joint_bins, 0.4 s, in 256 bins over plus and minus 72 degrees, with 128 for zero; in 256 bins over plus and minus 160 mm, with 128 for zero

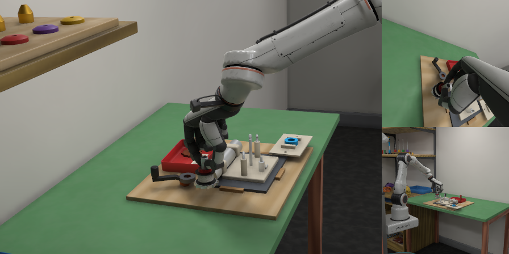R joints -25 8 108 -55 53 61, 621 166 89, 0 0 -100, 90 -43 0, 2, tips 24 48 154, 26 80 157, 9 62 96, -14 57 86, -30 57 77. Torso joints 324. Base. Camera -66 1254 659, 52 -78 -34, -84 -53 -6

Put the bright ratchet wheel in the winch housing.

143 112 134 140 125 101 0 128 128 128 128 128 128 128 128 125 127 129 125 127 129 125 128 128 128 128
